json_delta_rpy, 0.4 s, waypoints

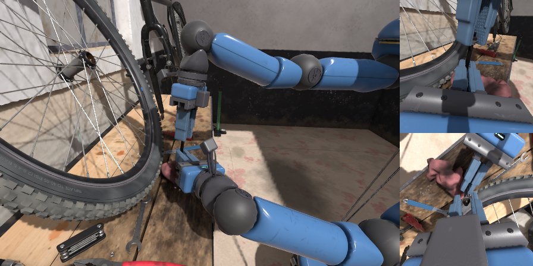R 735 58 142, 12 12 -98, 37 92 16, 22. L 738 72 85, 51 -86 -4, -85 -50 -17, 7. Camera 680 560 373, 3 -91 -41, -100 -4 3

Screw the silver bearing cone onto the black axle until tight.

{"right": {"position": {"x": -0.8, "y": 0.0, "z": 0.4}, "rotation": {"roll": -0.1, "pitch": 0.0, "yaw": 0.0}, "grip": 0.20}, "left": {"position": {"x": -0.1, "y": -0.2, "z": 0.3}, "grip": 0.00}}
